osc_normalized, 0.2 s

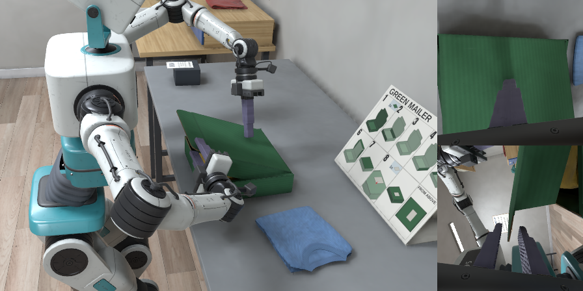R 296 -130 169, -4 100 1, -35 0 -94, 30. L 492 7 121, 0 -34 -94, 18 -93 33, 0. Base. Camera 40 -1216 824, 24 83 -50, 96 -26 3

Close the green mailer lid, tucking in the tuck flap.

[-0.001, 0.002, -0.005, 0.001, -0.001, -0.012, 0.64, 0.002, 0.000, -0.002, 0.000, 0.000, 0.000, 0.99, 0.000, 0.000, 0.000]
